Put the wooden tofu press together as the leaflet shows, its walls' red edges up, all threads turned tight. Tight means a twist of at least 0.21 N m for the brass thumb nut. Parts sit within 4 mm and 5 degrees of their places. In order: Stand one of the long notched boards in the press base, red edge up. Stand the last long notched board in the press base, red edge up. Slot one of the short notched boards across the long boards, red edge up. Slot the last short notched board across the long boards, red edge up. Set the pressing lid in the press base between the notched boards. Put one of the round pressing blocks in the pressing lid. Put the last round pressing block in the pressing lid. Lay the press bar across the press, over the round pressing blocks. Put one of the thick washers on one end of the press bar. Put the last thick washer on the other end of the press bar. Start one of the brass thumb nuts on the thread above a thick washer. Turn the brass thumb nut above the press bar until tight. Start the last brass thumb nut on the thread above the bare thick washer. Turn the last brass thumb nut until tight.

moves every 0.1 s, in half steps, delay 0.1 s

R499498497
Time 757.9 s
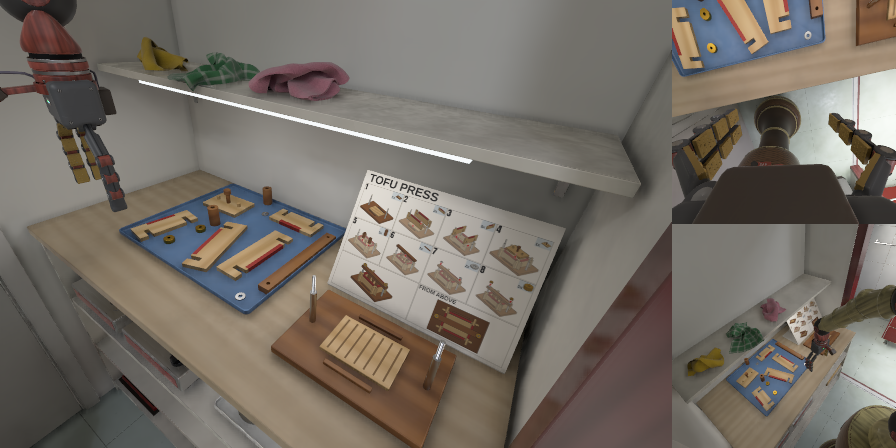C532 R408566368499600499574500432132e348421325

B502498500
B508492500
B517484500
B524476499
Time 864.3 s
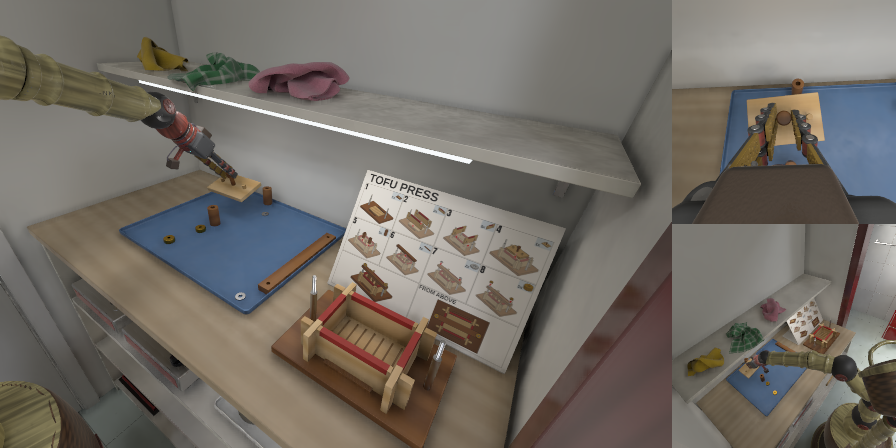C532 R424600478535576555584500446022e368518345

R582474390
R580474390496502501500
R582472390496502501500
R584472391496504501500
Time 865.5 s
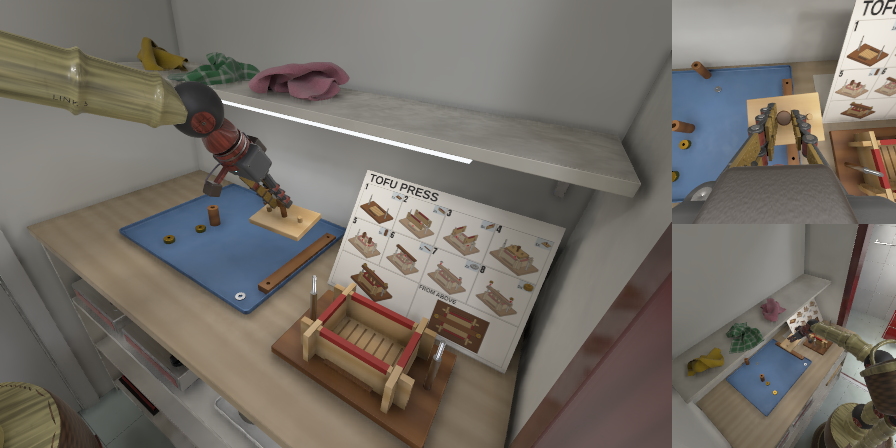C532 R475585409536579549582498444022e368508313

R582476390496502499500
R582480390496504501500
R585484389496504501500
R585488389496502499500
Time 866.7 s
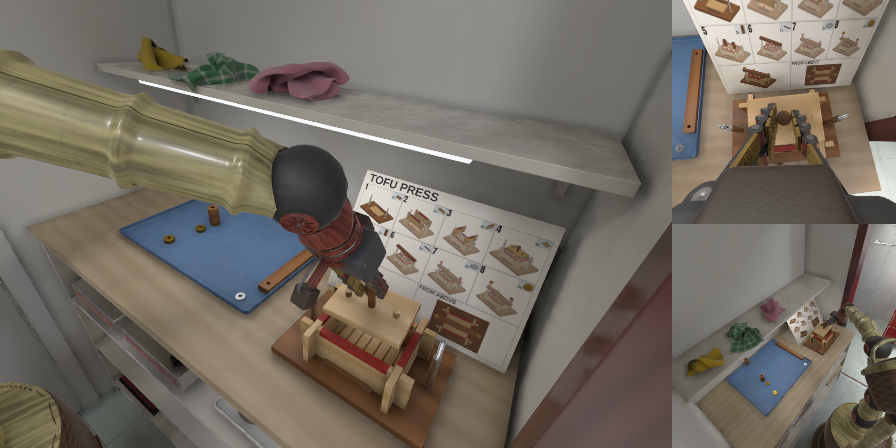C532 R522594348536583543581495441022e394514307

hold
hold
hold
R498498499
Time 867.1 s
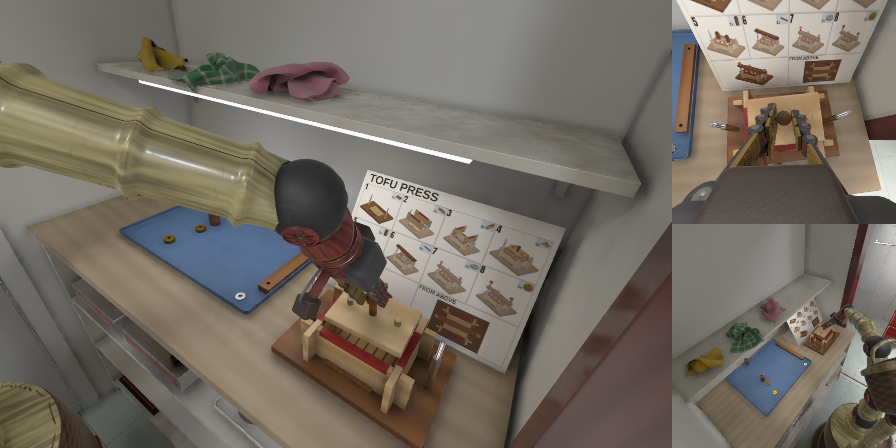C532 R522595348537583542581494441022e394514307

hold
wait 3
R496494501
R493494502
hold
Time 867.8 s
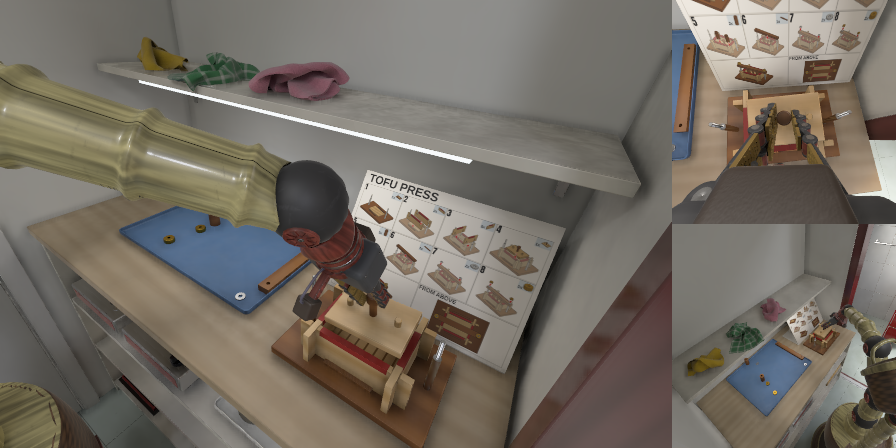C532 R522595348537583542581494441022e394514307

R496496501
hold
hold
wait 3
R497510501
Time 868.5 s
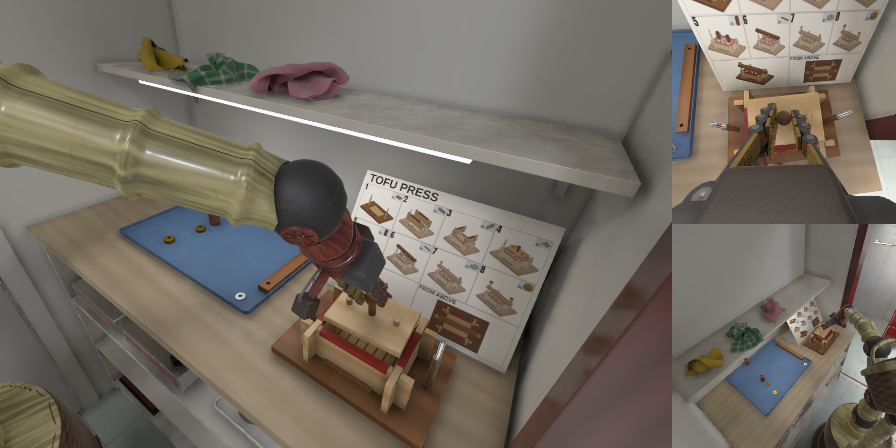C532 R521595348537583542581494441022e394514307

R497522501
R494520500
R490506499
R488500498500500500500
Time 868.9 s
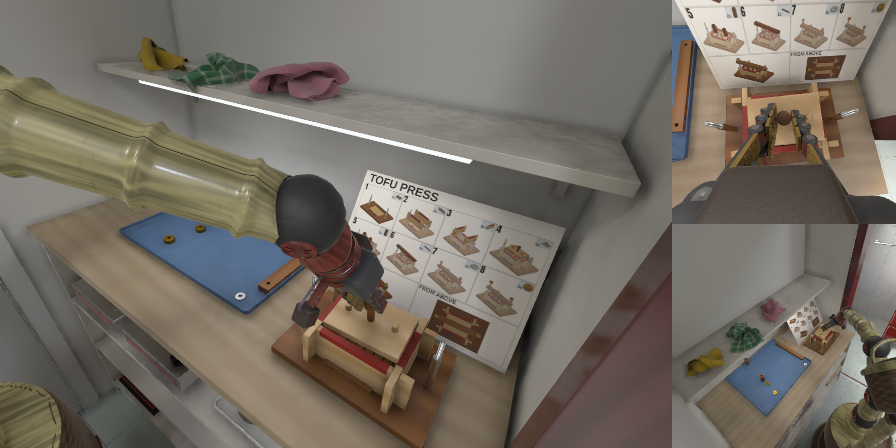C532 R521599348537583542581494441022e395515307

R490500499
R496506501499500504500
R500510500498500506500
R505516504496500511500
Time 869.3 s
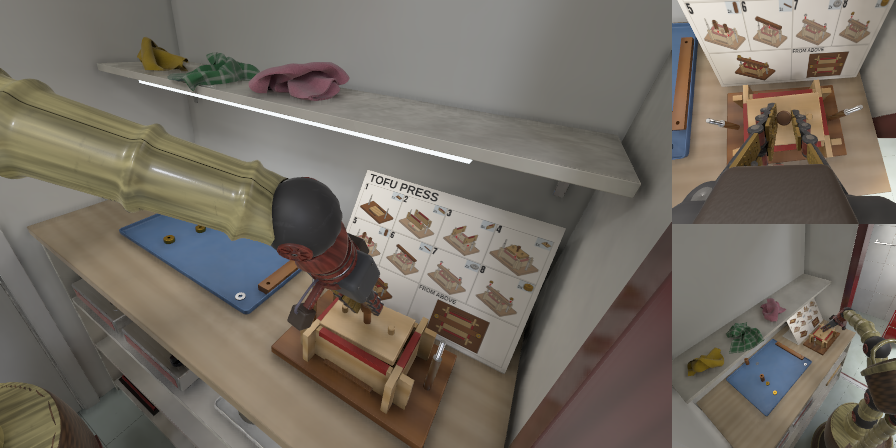C532 R520601348535584542581495441022e394515307

R509522505493500515500
R509534505494500513500
R505544504498500508500
R499542502
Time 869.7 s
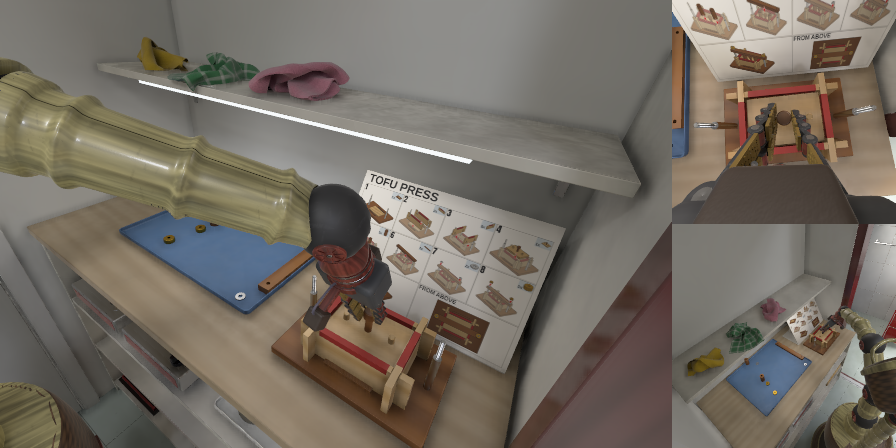C532 R522608349527588538581501441022e402517309

R498534499500500500500
R498522499
R496514499
R496504499
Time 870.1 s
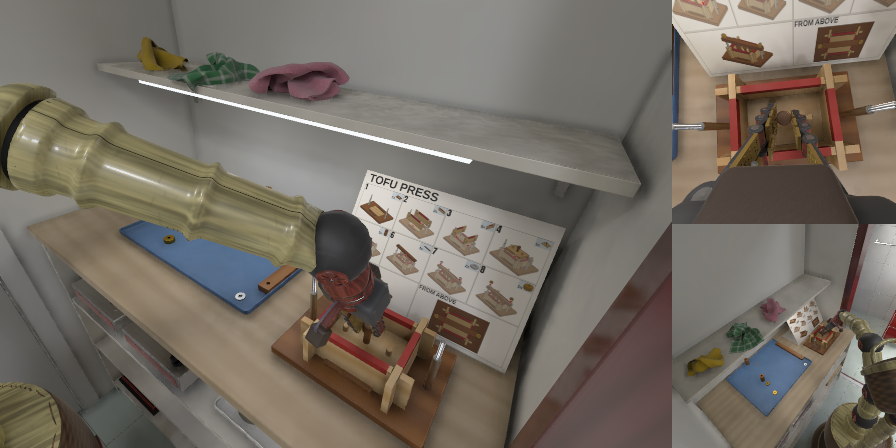C532 R523615349526589538581501441022e405520309

hold
hold
R498496499500500500519
hold
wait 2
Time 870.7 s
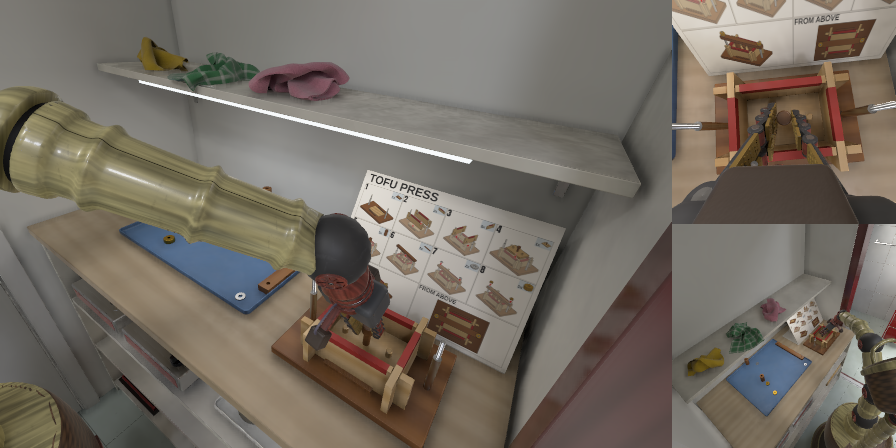C532 R522616349526589538581501441022e405520309

hold
hold
hold
hold
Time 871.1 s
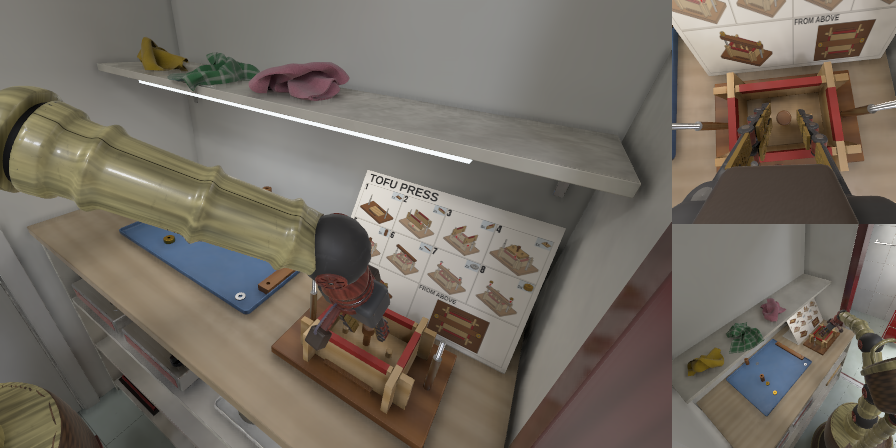C532 R522616349526589538581501441042e405520309

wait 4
R497490501
R497482501
R496472501
R496462499
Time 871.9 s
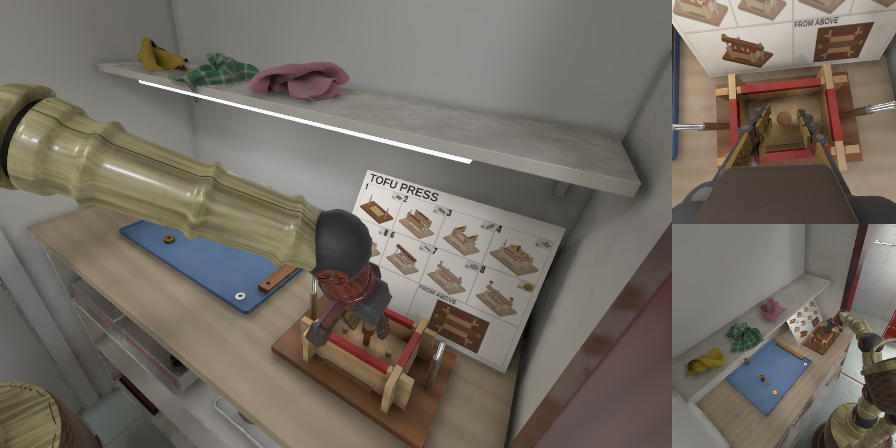C532 R522614349526589538581501441042e405520309

R491452503
R477444512500502500500
R453436527497502501500
R429428542497504503500
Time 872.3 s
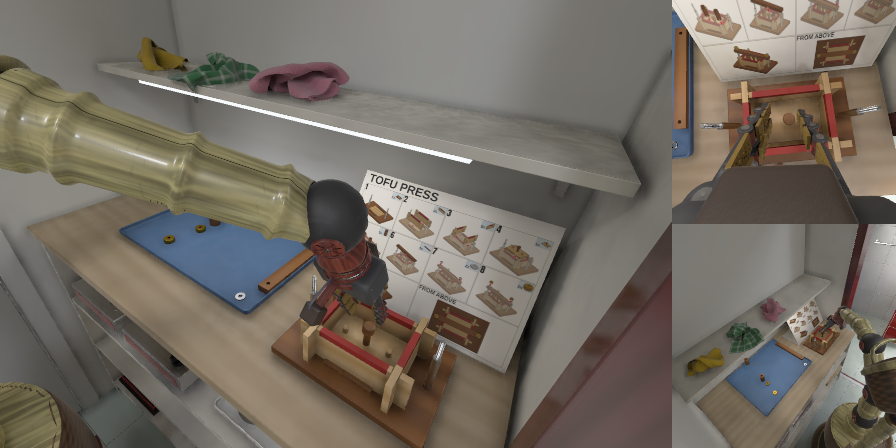C532 R518602352526589538580501440042e398515309

R410434555
R397456563499504504500
R392482568498506506500
R388498573498506506500
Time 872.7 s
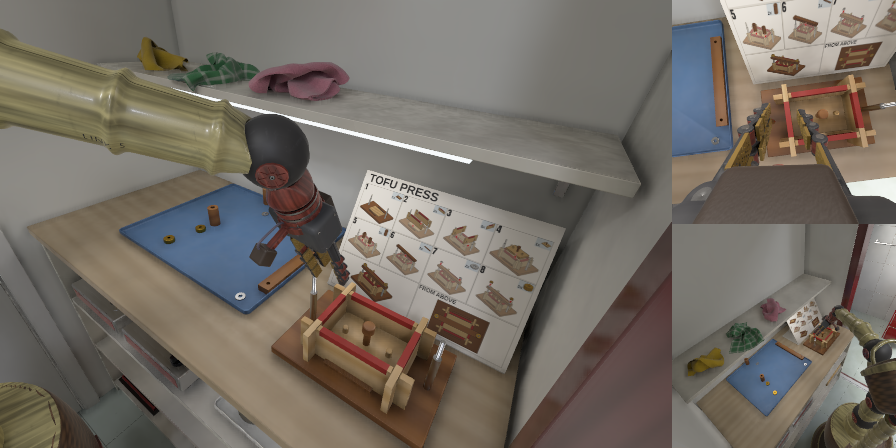C532 R501593363526590535578501438042e385510310

R389508575498506506500
R390514578498504506500
R394518581498504506500
R397520584498504506500
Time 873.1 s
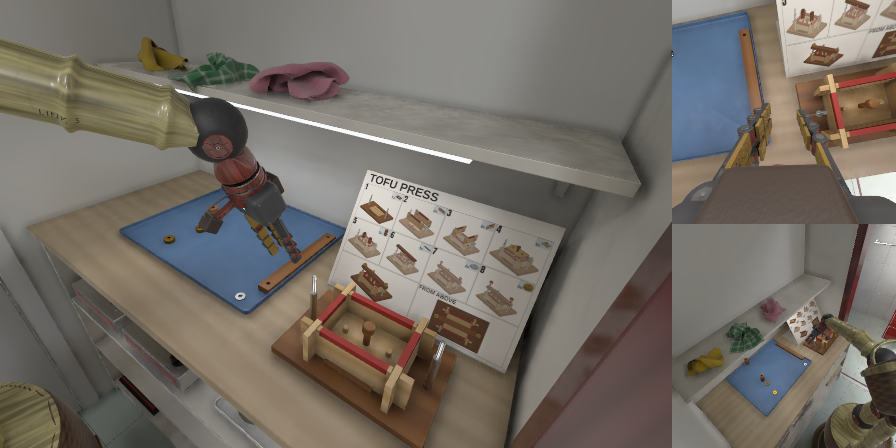C532 R478596379525591532575502434042e371507310

R400520587499506504500
R404520588499506504500
R405520591498504506500
R410520595498504506500
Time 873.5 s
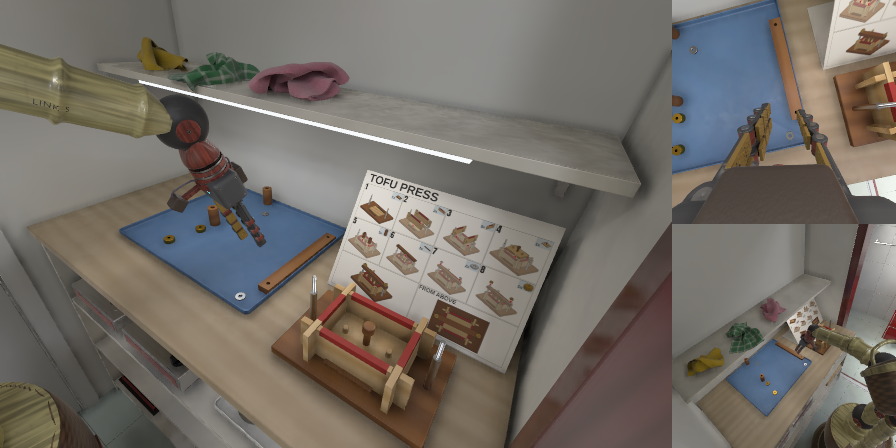C532 R457600398525592529572502431042e365507310

R413522598498506506500
R416522601498506506500
R420520604500504506500
R423518605501504504500
